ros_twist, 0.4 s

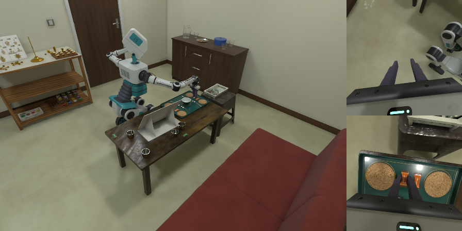R 577 -469 19, 14 0 -99, 0 -100 0, 24. L 335 329 218, 18 -19 -97, -71 -71 0, 45. Base. Camera -1055 -1771 1245, 56 58 -59, 73 -69 2

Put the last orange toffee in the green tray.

right_twist: {linear: {x: 0.000, y: 0.000, z: -0.001}, angular: {x: 0.00, y: 0.00, z: 0.00}}
right_gripper: {position: 0.039}
left_twist: {linear: {x: 0.000, y: 0.000, z: 0.000}, angular: {x: 0.00, y: 0.00, z: 0.00}}
left_gripper: {position: 0.045}
cmd_vel: {linear: {x: 0.000, y: 0.000}, angular: {z: 0.000}}
